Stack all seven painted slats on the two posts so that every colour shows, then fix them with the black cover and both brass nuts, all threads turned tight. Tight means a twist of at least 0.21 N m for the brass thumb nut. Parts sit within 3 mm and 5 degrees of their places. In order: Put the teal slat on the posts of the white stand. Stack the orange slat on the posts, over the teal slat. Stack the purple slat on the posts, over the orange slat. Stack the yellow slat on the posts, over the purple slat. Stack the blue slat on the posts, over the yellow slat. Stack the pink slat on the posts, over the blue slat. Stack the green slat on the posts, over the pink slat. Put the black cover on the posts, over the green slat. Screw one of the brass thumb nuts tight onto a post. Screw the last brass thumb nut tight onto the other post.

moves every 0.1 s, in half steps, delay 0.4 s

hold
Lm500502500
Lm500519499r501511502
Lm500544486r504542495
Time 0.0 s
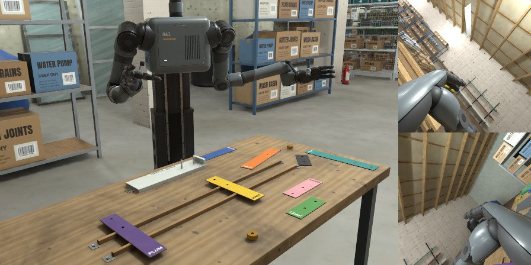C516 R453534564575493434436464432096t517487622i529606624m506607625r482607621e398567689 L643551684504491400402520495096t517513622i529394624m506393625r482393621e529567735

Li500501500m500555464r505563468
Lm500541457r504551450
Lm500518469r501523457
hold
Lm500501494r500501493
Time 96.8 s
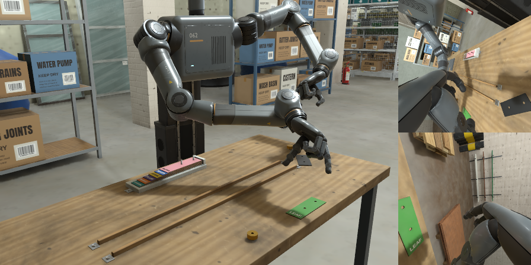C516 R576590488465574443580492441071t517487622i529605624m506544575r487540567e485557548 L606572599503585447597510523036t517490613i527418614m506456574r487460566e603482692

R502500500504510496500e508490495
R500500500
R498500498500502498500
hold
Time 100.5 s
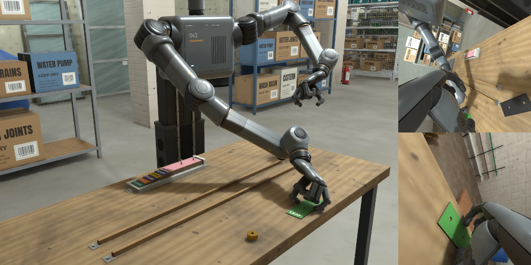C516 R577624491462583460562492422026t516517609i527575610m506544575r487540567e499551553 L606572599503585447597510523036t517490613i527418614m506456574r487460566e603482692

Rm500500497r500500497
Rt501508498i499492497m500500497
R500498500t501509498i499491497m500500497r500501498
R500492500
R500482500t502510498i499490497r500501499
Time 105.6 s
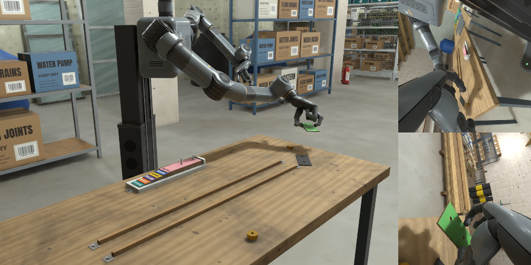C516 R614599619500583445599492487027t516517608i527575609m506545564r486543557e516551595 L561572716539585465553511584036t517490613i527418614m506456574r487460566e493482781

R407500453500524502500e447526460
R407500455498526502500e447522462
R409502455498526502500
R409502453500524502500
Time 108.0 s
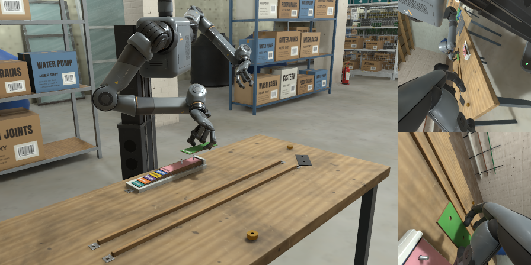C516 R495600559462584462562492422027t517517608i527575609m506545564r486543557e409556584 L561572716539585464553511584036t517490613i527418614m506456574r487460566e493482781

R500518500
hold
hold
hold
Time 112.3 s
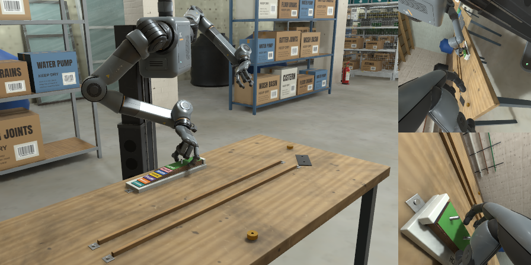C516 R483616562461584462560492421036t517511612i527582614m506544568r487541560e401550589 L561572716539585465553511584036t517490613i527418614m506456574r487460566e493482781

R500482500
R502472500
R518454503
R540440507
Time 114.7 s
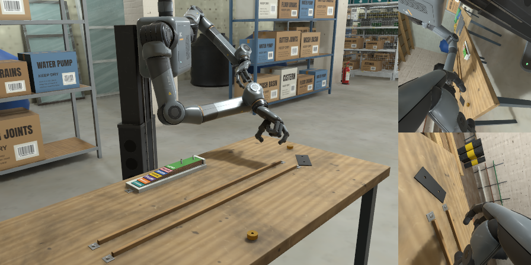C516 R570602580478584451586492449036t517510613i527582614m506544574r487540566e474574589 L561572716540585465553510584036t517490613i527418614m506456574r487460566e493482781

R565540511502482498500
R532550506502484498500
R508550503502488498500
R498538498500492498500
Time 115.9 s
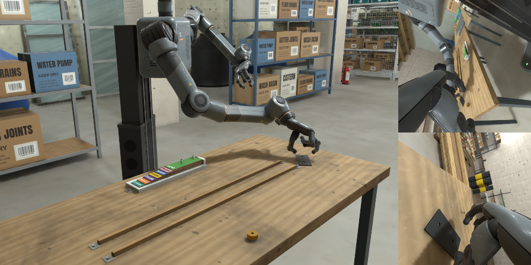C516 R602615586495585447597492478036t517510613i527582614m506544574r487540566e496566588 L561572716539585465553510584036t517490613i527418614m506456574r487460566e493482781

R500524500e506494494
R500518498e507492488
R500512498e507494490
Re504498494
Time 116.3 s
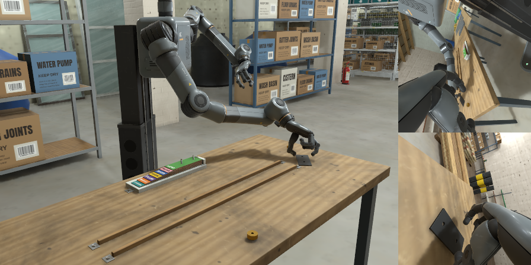C516 R602619586495585448597492478036t517510613i527582614m506544574r487540566e496566589 L560572716539585465553510584036t517490613i527418614m506456574r487460566e493482781

hold
Rt501501500
hold
Rt501503496i500497496
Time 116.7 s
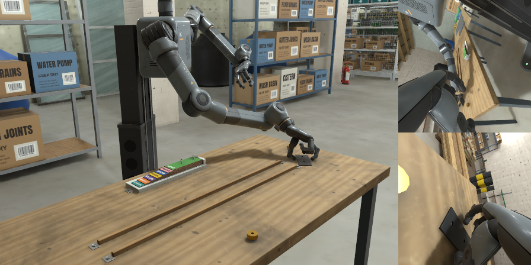C516 R602623587495585447597492478036t516510613i527582614m506544574r487540566e497565588 L561572716539585465553511584036t517490613i527418614m506456574r487460566e493482781

R498504500t501508495i499492495
R498506500t500512496i499488496
R500504500t500502500i500499500
R500504500t501504498i500496498m500500498r500501498
Rt501508497i499493496m500500497r500500497
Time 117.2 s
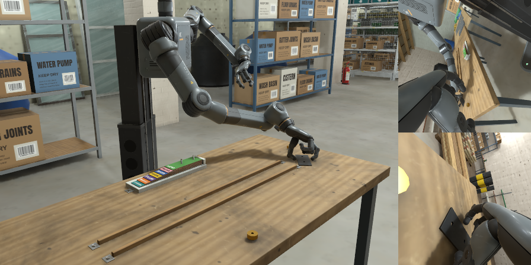C516 R602623587495585448597492478035t517511612i527581613m506544574r487540566e497565587 L560572716539585465553511584036t517490613i527418614m506456574r487460566e493482781

Rt501506498i500495498m500500497
Rm500500497r500500497
Rt501507498i499494498m500500497r500500497
Rt501508498i499493498m500500497r500500497
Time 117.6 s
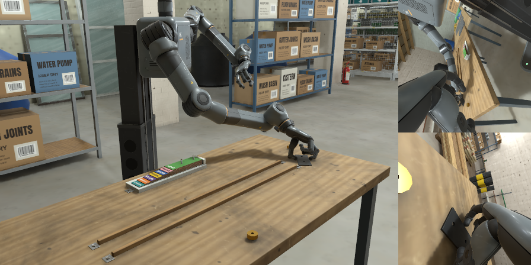C516 R602624587495585448597492478026t517517609i527575610m506544574r487540566e497565588 L560572716540585465553510584036t517490613i527418614m506456574r487460566e493482781

Rm500500497r500500497
Rt501509498i499492498m500500497
R500498498t502510498m500500497r500501498
R500486498500502500500i499491497m500501498
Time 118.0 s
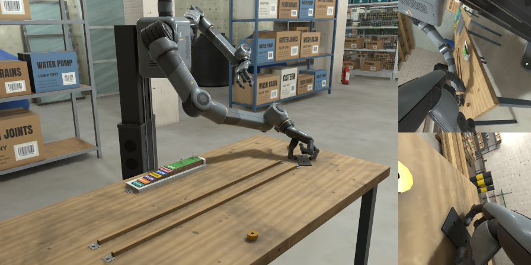C516 R602624587495585448597492478027t517517608i527575609m506544570r487540562e497565588 L560572716540585465553510584036t517490613i527418614m506456574r487460566e493482781

R500448500498504500500t502513497i499488496r500501499
R496410500498506500500m500501499r500501499
R474404494500510500500
R447418486500514500500t503514496i499486495m500500499r500501499
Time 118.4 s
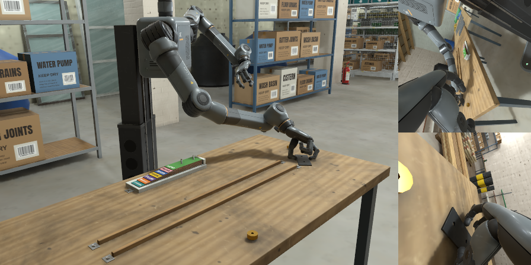C516 R602624587495585448597492478026t516517608i527575609m506544566r487541559e497565588 L561572716539585465553511584036t517490613i527418614m506456574r487460566e493482781

R422446476500516500500
R404472473500518502500e434520473
R396488470500518502500
R394496470498516502500
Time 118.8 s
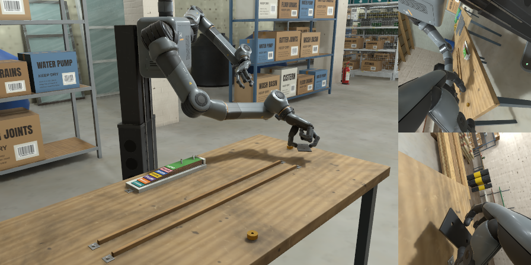C516 R599608586493585448596492473027t516517608i527575609m506545565r487542557e495566585 L561572716539585465553511584036t517490613i527418614m506456574r487460566e493482781

R394500470498516502500
R394502472500516500500
R394502470500518500500
R394502470500518502500e415496485
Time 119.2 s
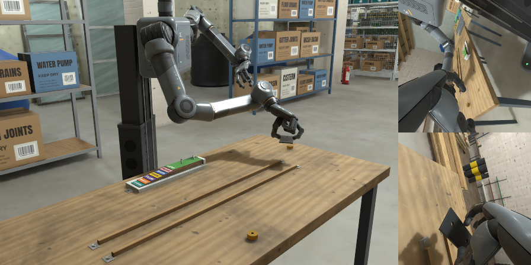C516 R580600580487585450592492462027t517517608i527576609m506545564r486543557e481570579 L561572716539585465553511584036t517490613i527418614m506456574r487460566e493482781

R394502470500516502500
R394502470498516502500
R394500470498518502500
R396500470500516502500
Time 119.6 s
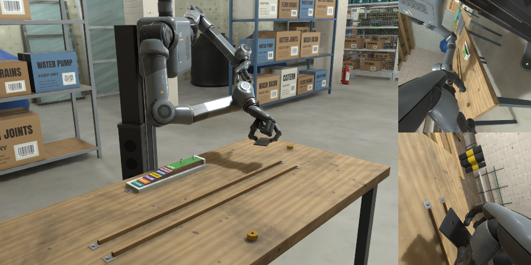C516 R556600574481585451587491451027t517517608i527576609m506545564r486543557e461572576 L561572716539585464553511584036t517490613i527418614m506456574r487460566e493482781

R394500470500516502500e406464495
R396500470500516500500e408456497
R398500470500516500500e410448503
R396502470500516502500e409440507
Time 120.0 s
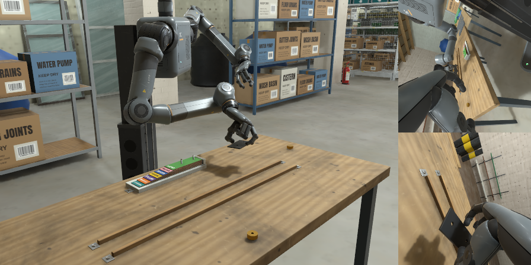C516 R533600567475585454580492441027t517517608i527576609m506545564r486543557e441569574 L561572716539585465553511584036t517490613i527418614m506456574r487460566e493482781

R396502470498516502500e413434511
R398504472498516500500e419430516
R416506476500514500500e437438515
R435512481500510502500e457452513
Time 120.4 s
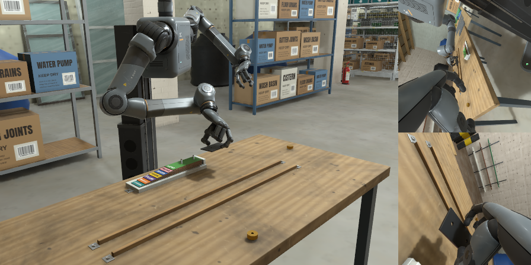C516 R509600560470585458573492432027t517517608i527576609m506545564r486543557e419559573 L561572716539585464553511584036t517490613i527418614m506456574r487460566e493482781

R463520489500508502500
R486526495
R498518498500502500500
R500506500500502500500
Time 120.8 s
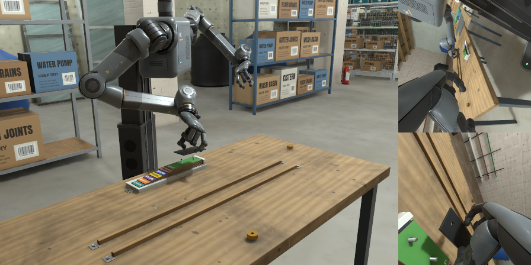C516 R488601554465585461564492424027t517517608i527576609m506545564r486543557e401544576 L560572716539585465553511584036t517490613i527418614m506456574r487460566e493482781

hold
hold
R503502512500500498500
R506506527502502496500
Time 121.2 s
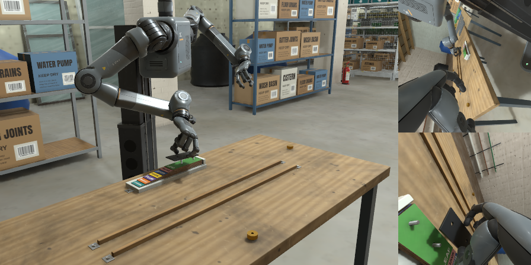C516 R483605552463585463561492421027t517517608i527576609m506545564r486543557e399541578 L561572716539585465553511584036t517490613i527418614m506456574r487460566e493482781

R508506533504502496500
R505506535506502496500
R505506537504502494500
R505508535504502496500e505512508
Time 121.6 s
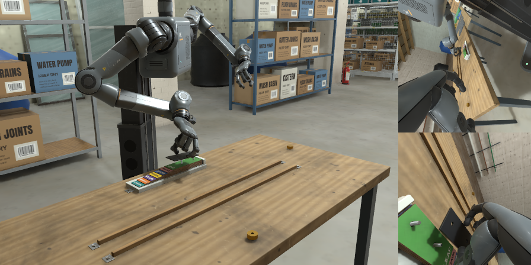C516 R483605554463585463561492421027t517517608i527576609m506545564r486543557e399542579 L560572716540585465553510584036t517490613i527418614m506456574r487460566e493482781

R504510524
R505510514
R502510506
R500506500
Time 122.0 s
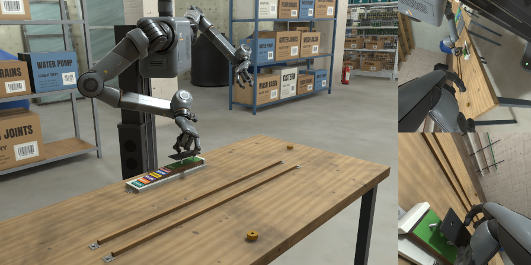C516 R484607561466588466559493420027t517517608i527576609m506545564r486543557e400545582 L561572716539585465553511584036t517490613i527418614m506456574r487460566e493482781

hold
R500502500500500498500
hold
hold
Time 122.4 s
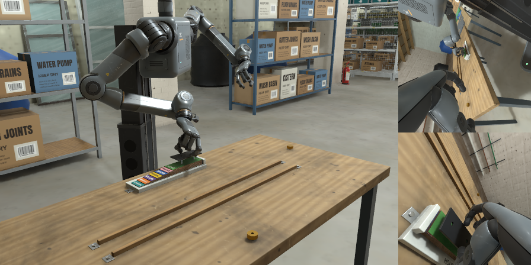C516 R485609565466588468559493419027t517517608i527576609m506545564r486543557e401547583 L561572716539585465553510584036t517490613i527418614m506456574r487460566e493482781

Rt504514496m500500499
R500502498
R500506498
R500512500
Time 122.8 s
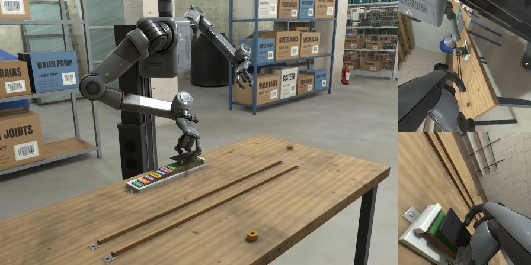C516 R485610565466588468559493419027t517517608i527576609m506545564r486543557e401547583 L561572716539585465553510584036t517490613i527418614m506456574r487460566e493482781

R500518500
R500522500
R500518500
R500510500
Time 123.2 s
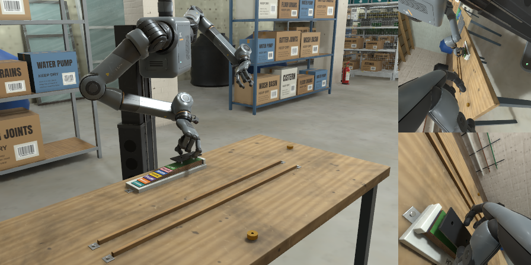C516 R485611565466588468559493419027t518517608i527576609m506545563r486543557e401547583 L561572716539585465553510584036t517490613i527418614m506456574r487460566e493482781

hold
hold
R500500500t502511497i499489496
R500498500t501504499i500496499
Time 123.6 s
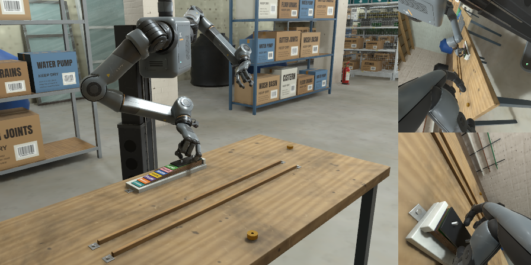C516 R485615565466588468559493419027t518517608i527576609m506545563r486543557e402548583 L561572716539585465553511584036t517490613i527418614m506456574r487460566e493482781

R500494500t500499500i500501500
R500490500t500498500
R500480500t500498500i500503500
R500470500t500494504i501506505m500499504r500499503
R500466500m500499507r500499505
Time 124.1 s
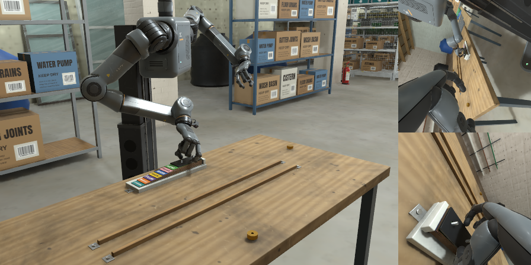C516 R485614565466588468559493419027t518517608i527576609m506545563r486543557e402548583 L561572716539585465553510584036t517490613i527418614m506456574r487460566e493482781

R500468500m500498507r500499505e497492492
R500482500m500500506r500499505e499494492
Rm500501505r500499505
R500500500
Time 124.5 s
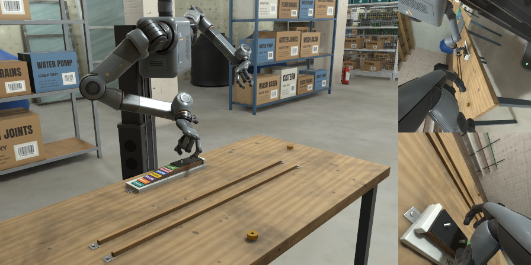C516 R485609565466589468559493419033t518513611i527581612m506544565r487542558e401547584 L561572716539585465553511584036t517490613i527418614m506456574r487460566e493482781

hold
Rm500500501
Rt499498503i500503504
Rt499492508i501510509
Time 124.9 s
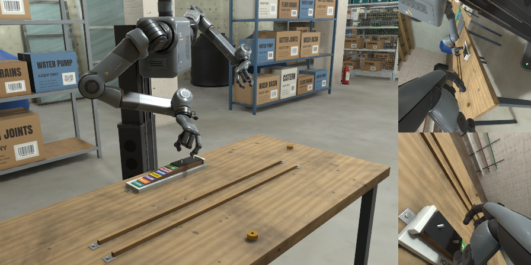C516 R485606565466588468559493419036t518510612i527582614m506544573r487540565e400546583 L561572716539585465553510584036t517490613i527418614m506456574r487460566e493482781

Rt499484510i501518510
Rt500481506i501517505
Ri501508501
Ri501504499
Rt500497499
hold
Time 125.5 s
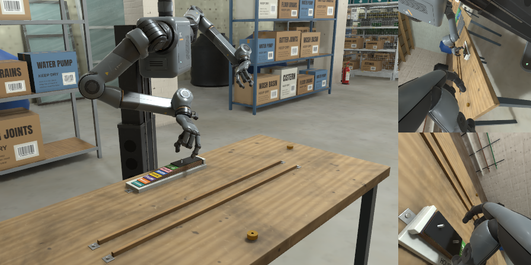C516 R485606565466588468559493419051t516502620i528595624m506544575r487540566e400546583 L561572716539585465553511584036t517490613i527418614m506456574r487460566e493482781

hold
Rt500499500
hold
hold
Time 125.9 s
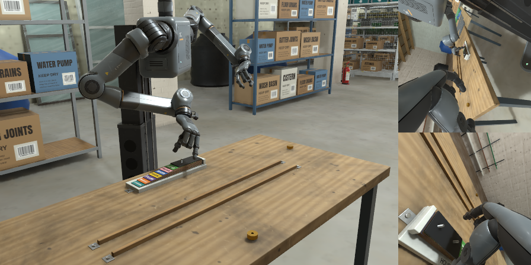C516 R485606565466588468559493419069t517488622i529604624m506544575r487540566e400546583 L561572716539585465553511584036t517490613i527418614m506456574r487460566e493482781

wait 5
R505498482t500510502i499497501
R515498461502502498500t500516502i499491501
R527500436506506494500t500517502i499488501
R535500414507506492500t500512500i499489500
R537500405507506492500t500511500i499490500e522510472
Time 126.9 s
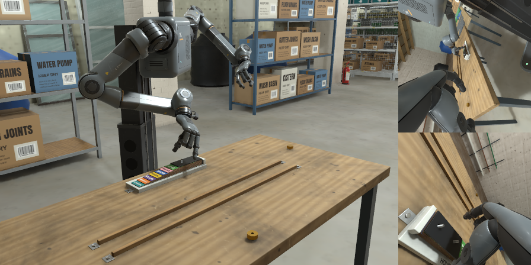C516 R485606565466588468559493419071t517487622i529604624m506544575r487540566e400546583 L561572716539585465553511584036t517490613i527418614m506456574r487460566e493482781

R537498405507506490500t500513500i499490500e529510468
R539498405507506490500t500515500i499490500e531514468
R539498405507508490500i499490500e534514469
R537498405507508490500i499489500e539514467
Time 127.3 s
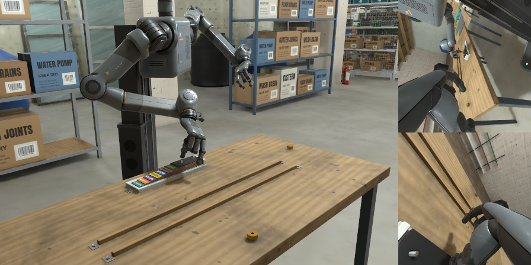C516 R492606549469591473555494417045t517506624i528591625m506544575r487540566e403548580 L561572716539585465553511584036t517490613i527418614m506456574r487460566e493482781

R537498405505506490500t500499500i499494500e539512467
R539498405505506490500t500497500e543510465
R537498405505506490500t500504499i499493498m500500499
R537498405505506490500t500502500i500497500m500500501
